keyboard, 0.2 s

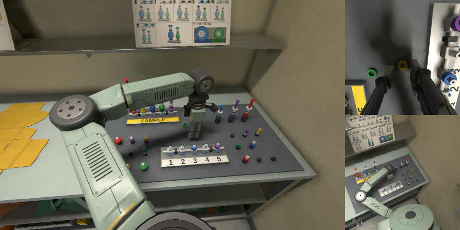R 91 479 423, 0 100 0, 7 0 -100, 31. Base. Camera 536, 0 67 74, 100 0 0

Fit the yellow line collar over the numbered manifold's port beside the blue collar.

> f9
